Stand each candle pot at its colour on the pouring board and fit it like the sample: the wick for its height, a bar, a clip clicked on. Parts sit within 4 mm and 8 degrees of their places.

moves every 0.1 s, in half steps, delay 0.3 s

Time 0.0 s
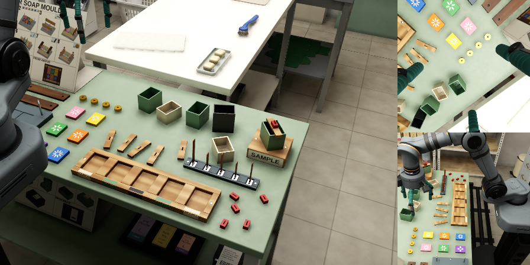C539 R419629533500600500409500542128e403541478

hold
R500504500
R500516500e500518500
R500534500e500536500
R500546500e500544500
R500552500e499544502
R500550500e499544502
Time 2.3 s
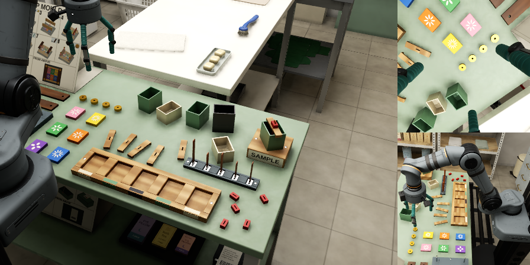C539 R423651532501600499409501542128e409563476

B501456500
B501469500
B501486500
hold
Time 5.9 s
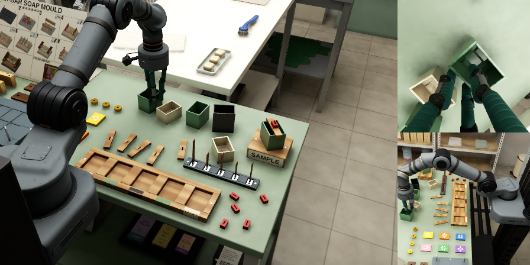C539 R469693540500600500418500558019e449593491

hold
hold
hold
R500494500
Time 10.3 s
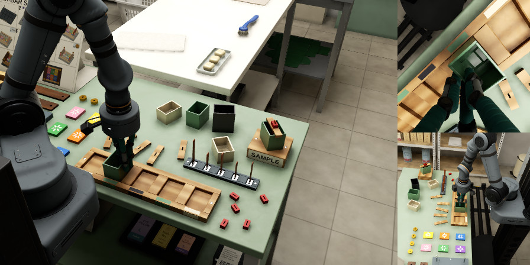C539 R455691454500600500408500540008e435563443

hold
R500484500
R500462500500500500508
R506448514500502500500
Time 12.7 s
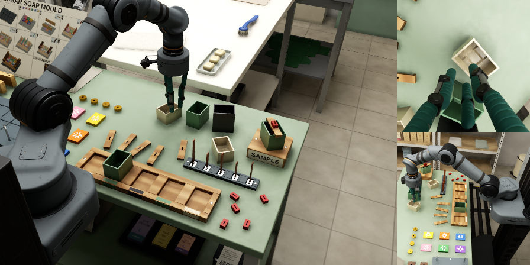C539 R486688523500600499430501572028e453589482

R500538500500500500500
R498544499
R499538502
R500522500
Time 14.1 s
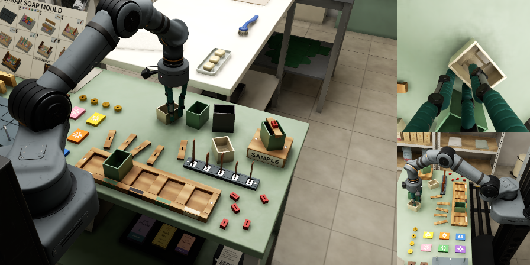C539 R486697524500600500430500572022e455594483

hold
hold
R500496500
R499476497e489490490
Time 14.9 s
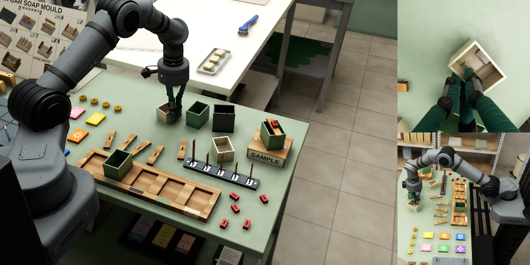C539 R486695523500600500430500571008e454593483

R436458425497486501500
R433472420496486501500
R433480420496486501500
R432486417497486501500
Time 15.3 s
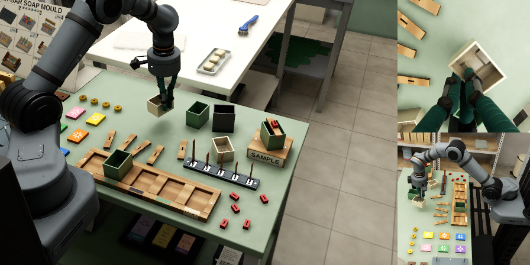C539 R476681512501600502425499566008e441576470

R432490417497486501500
R432494417497484501500
R430496417497484501500
R432500417497486501500
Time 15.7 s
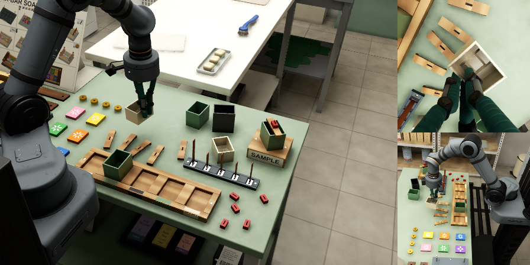C539 R463677496501600501419500558008e432567460

R432506417497486501500
R435524420497486501500
R441540428497488501500e473504474
R460550454497492501500
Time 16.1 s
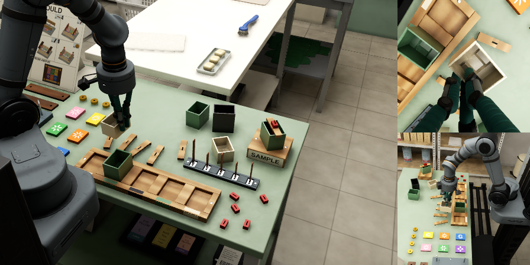C539 R448676478501600502413500549008e419560447

R481552475497496501500
R494538492497498501500
R499520497
hold
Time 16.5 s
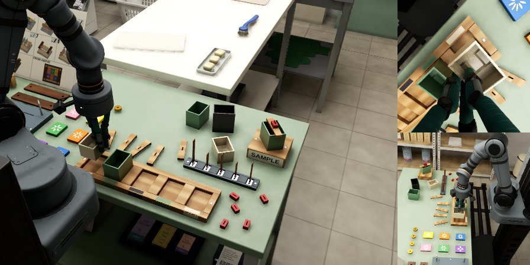C539 R436684463500600501409500541008e414560441

Re484514478
hold
hold
hold
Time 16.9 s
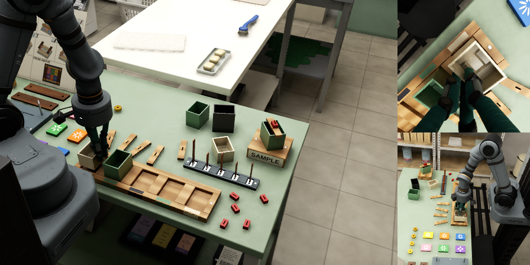C539 R435690462500600500408500540008e416564443

hold
hold
hold
R499498502
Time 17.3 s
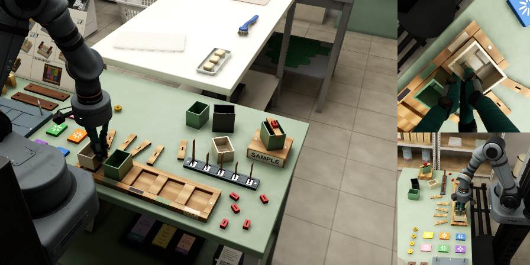C539 R436690462500600500408500540008e415564442

hold
hold
hold
R500506500
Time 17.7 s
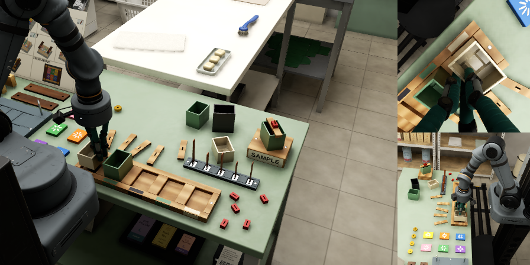C539 R435690462500600500408500540008e415564442

R500514500
R498518499
R498518499
R500516500
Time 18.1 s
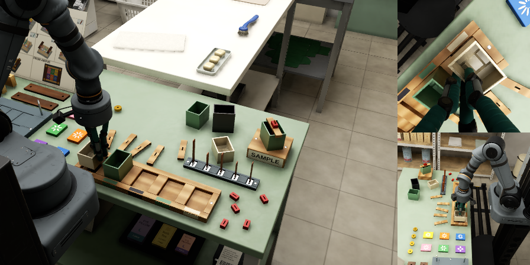C539 R435690462500600500408500540008e415565442

R500516500
R500510500
hold
hold
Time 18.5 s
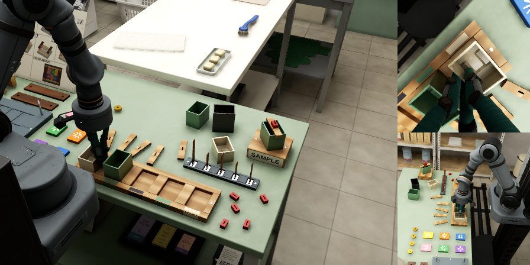C539 R435694462500600500408500540008e418567444

R500500500
hold
hold
hold
R500500500500500500512
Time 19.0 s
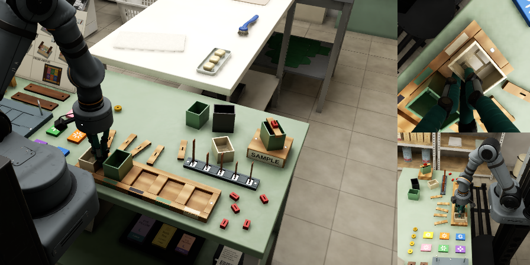C539 R435695462500600500408500540008e418568445

hold
hold
hold
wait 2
R500490500
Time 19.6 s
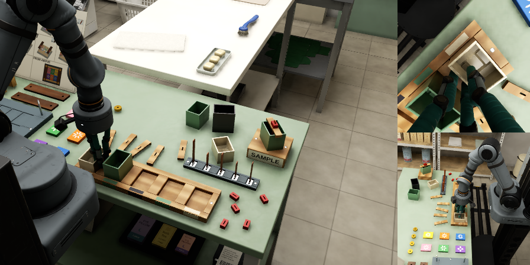C539 R435695462500600500408500540020e418568445

R500468500
R500442500501500498507
R502416501
R518414510500506500500
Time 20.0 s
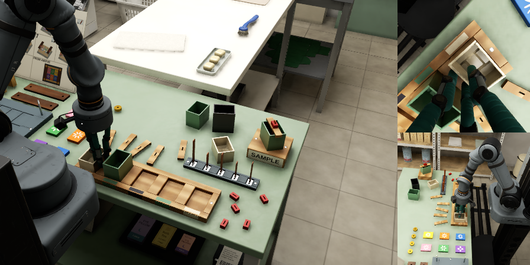C539 R435694462500600500408500540020e418567445

R554444528499520502500
R585478542499532502500
R597496550499536502500
R599500551499538502500
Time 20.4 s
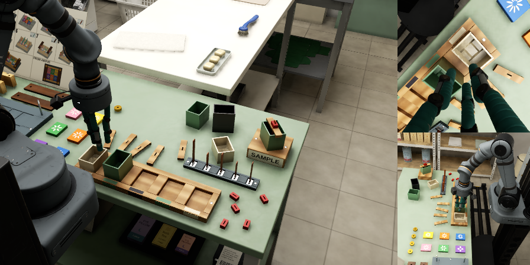C539 R438677464501600501410501544027e410559436

R600502549500538500500
R602502550501536498500
R599502551501536498500
R597502550503538499500
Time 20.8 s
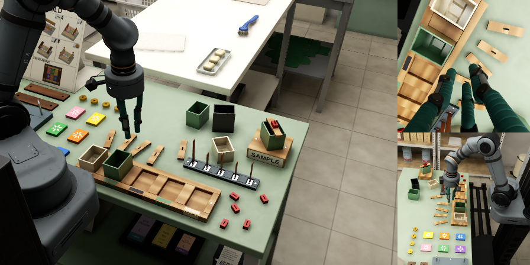C539 R462675476500600499428500569027e427564448

R599502551503538499500
R600502549503536499500e572546536
R600504549503536499500
R597504550501536498500
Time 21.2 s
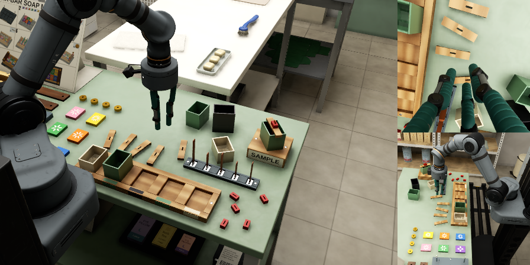C539 R481676486500600499448501585027e439569455

R599504551501538498500
R599506551503538499500
R598508548503536499500
R590510546503532499500
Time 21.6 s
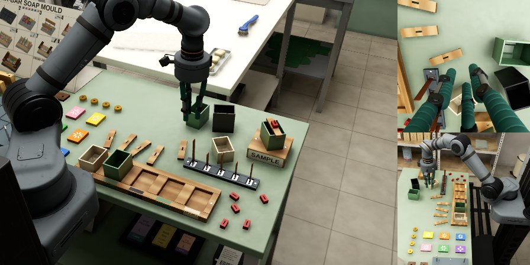C539 R503676497499600498474502596028e457580464

R570514537503526499500
R545512523503516497500
R520506511503506497500
hold
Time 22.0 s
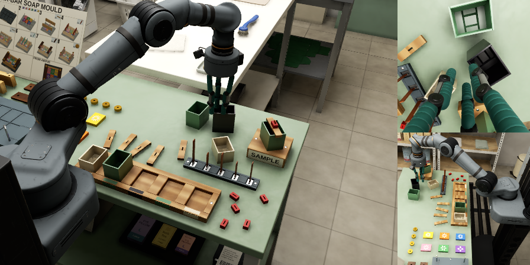C539 R523678506499600498500502600027e476593472

hold
hold
hold
hold
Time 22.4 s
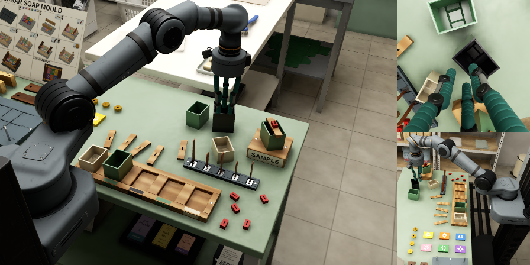C539 R527679509500600499505501600028e481598473

hold
R502500501
hold
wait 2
R498518499
